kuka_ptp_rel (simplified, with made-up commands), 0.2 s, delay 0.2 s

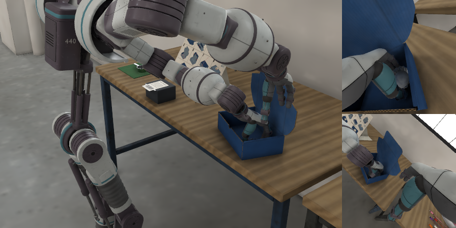R joints 51 120 -65 126 107 -25 -15, 382 -557 1107, 0 0 -100, 96 29 0, 119, tips 21 -14 151, 30 130 153, 6 131 155. L joints 59 -7 -88 83 12 -87 85, 523 -354 826, 1 0 -100, -100 8 -1, 83, tips 22 -6 153, 29 -111 154, 6 -109 154. Torso joints 557. Base. Camera -579 -1381 1741, 49 73 -47, 82 -57 -2

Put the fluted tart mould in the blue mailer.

L: GRIP(94.7)
L: SET_thumb({thumb_x -0.1, thumb_y 7.1, thumb_z 0.0})
L: SET_index({index_x 0.0, index_y -6.1, index_z 0.0})
L: SET_middle({middle_x 0.0, middle_y -5.6, middle_z 0.0})
